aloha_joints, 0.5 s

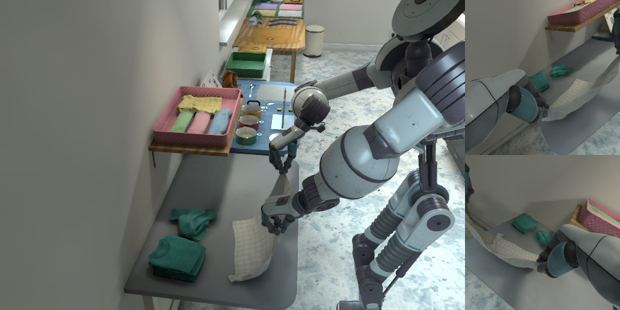R joints 65 32 -71 138 29 -95 78, 462 62 1018, -4 17 -99, 98 21 -1, 0, tips 20 49 154, 29 64 155, 6 58 152. L joints -7 129 -23 134 160 12 -38, 459 376 1019, -4 -17 -99, -98 20 0, 0, tips 21 -49 154, 31 -62 155, 6 -59 154. Torso joints 537. Base. Camera 456 1285 1892, 13 -82 -56, -99 -15 -1
[-0.116, 2.252, -0.404, 2.344, 2.785, 0.216, -0.667, 0.00, 0.021, -0.049, 0.154, 0.031, -0.062, 0.155, 0.006, -0.059, 0.154, 1.134, 0.566, -1.234, 2.403, 0.510, -1.651, 1.363, 0.00, 0.020, 0.049, 0.154, 0.029, 0.064, 0.155, 0.006, 0.058, 0.152, 0.537, 0.000, 0.000, 0.000]

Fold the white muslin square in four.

[-0.044, 2.397, -0.400, 2.327, 2.858, 0.035, -0.580, 0.00, 0.025, -0.082, 0.138, 0.028, -0.039, 0.145, 0.007, -0.050, 0.148, 1.209, 0.512, -1.130, 2.378, 0.739, -1.757, 1.382, 0.00, 0.025, 0.083, 0.138, 0.029, 0.039, 0.145, 0.007, 0.053, 0.149, 0.537, 0.000, 0.000, 0.000]
